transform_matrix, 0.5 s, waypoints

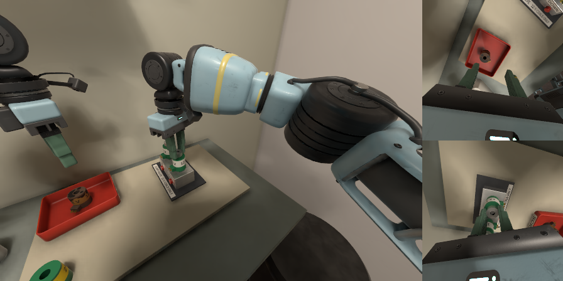R 592 17 132, 0 0 -100, -77 64 0, 24. L 551 254 181, -1 0 -100, -71 -71 1, 58. Base. Camera 247 -17 364, 85 -16 -51, -19 -98 0
right matrix: -0.639 -0.769 0.003 0.592 -0.769 0.639 0.002 0.017 -0.003 -0.001 -1.000 0.132; gripper: 0.024
left matrix: 0.709 -0.705 -0.009 0.551 -0.705 -0.709 0.000 0.254 -0.007 0.006 -1.000 0.181; gripper: 0.058
base: 0.000 0.000 0.000

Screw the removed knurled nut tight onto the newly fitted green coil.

right matrix: -0.987 0.162 0.003 0.591 0.162 0.987 -0.002 0.017 -0.003 -0.001 -1.000 0.132; gripper: 0.014
left matrix: 0.710 -0.705 -0.006 0.551 -0.705 -0.710 0.007 0.254 -0.009 -0.001 -1.000 0.181
